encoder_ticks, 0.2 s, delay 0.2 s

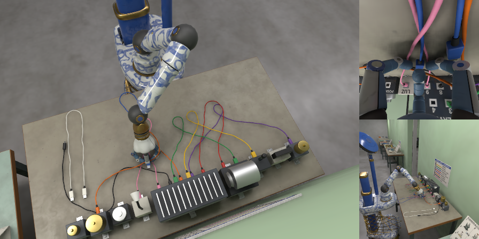R joints 147 -44 111 115 90 43 -139, 581 -154 11, 54 -8 -84, 54 80 27, 28, tips 0 -23 132, 18 12 132, 18 -11 95. Torso joints 402. Base. Camera 861 -139 1086, -37 16 -92, 34 94 2
3717,1542,3309,3361,3072,2542,462,28,0,-23,132,18,12,132,18,-11,95,402,0,0,2048

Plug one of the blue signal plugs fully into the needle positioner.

3722,1540,3310,3357,3071,2547,459,28,0,-23,132,20,11,133,18,-11,95,402,0,0,2048
